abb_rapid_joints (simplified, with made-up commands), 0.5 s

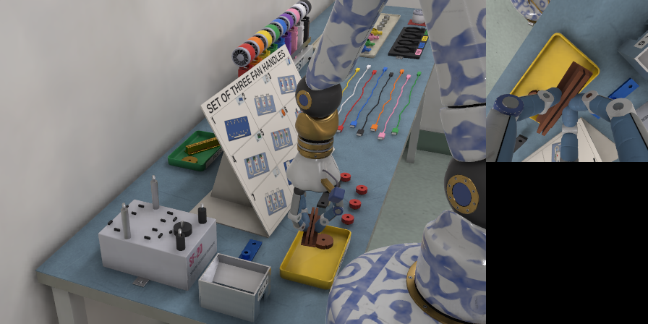R joints 27 23 8 135 -8 22 -36, 358 -110 105, 0 0 -100, 92 39 0, 6, tips 0 -15 146, 5 8 142, -6 7 143. Torso joints 589. Base. Camera -33 666 714, 50 -72 -49, -82 -57 0
MoveAbsJ [27.4,23.4,7.7,135.4,-7.8,21.7,-36.1], v10, fine, tool0;
g_MoveTo 6.2;
Set_thumb [0.0,-14.8,145.9];
Set_index [5.2,7.6,142.3];
Set_middle [-5.7,7.4,142.8];
Set_torso [588.6];
Set_base [0.0,0.0,0.0];

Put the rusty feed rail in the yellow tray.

MoveAbsJ [23.2,30.8,2.6,135.4,-7.0,14.2,-27.6], v100, fine, tool0;
g_MoveTo 4.1;
Set_thumb [0.0,5.8,134.0];
Set_index [-10.8,-5.6,129.4];
Set_middle [11.0,-6.6,128.9];
Set_base [0.1,0.1,0.0];
